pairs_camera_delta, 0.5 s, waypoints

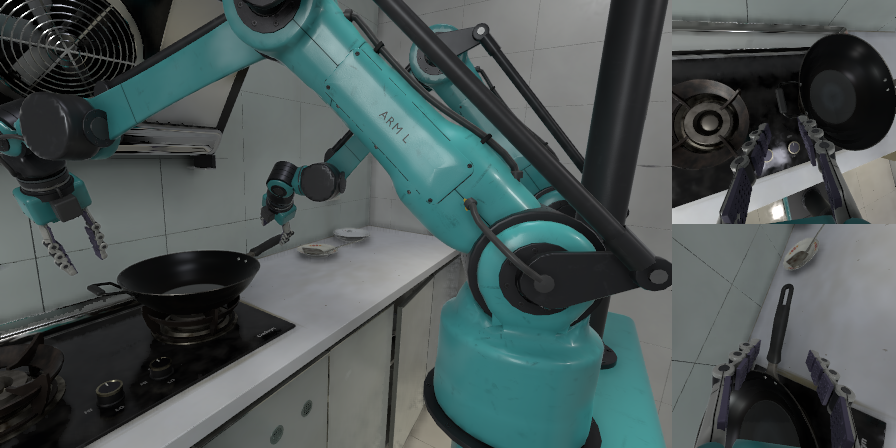R -180 19 1015, -24 48 85, 68 71 -21, 69. L -472 61 649, -11 77 63, 56 -47 68, 42. Camera 458, 2 -98 -20

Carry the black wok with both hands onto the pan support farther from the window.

R: position x=+23 y=-10 z=-23 rotation rx=-0.5 ry=+0.5 rz=+0.3 | L: position x=+21 y=-12 z=-22 rotation rx=-0.3 ry=+0.0 rz=-0.1
